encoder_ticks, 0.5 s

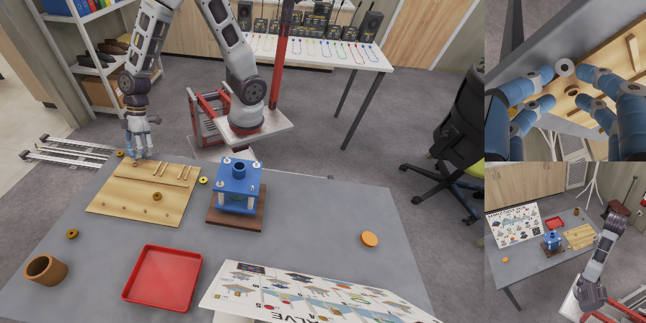R joints 92 20 128 54 27 -160, 392 -480 830, 36 -25 -90, 89 38 25, 22, tips 18 -19 147, 18 19 147, -18 19 147, -18 -19 147. Torso joints 291. Base. Camera 1062 -397 1422, -60 31 -73, 43 90 4
3091,2281,3505,2667,2351,222,22,18,-19,147,18,19,147,-18,19,147,-18,-19,147,291,0,0,2048

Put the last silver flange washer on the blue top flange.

3090,2286,3504,2675,2348,214,13,18,-14,147,18,14,147,-18,14,146,-18,-14,147,291,0,0,2048
